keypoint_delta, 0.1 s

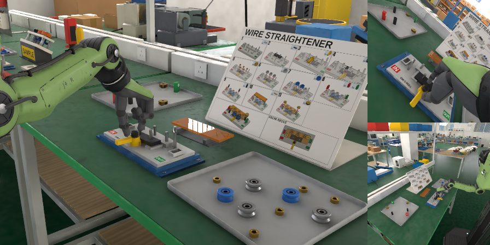R -118 356 906, 0 100 0, 63 0 77, 16, tips 15 25 125, 15 68 125, 6 44 71, -10 41 66. Base. Camera 423, 0 35 94, 100 -1 0

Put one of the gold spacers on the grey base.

R489488495504500503497500497t500501500i500499500m500500501r500500500 B500500500
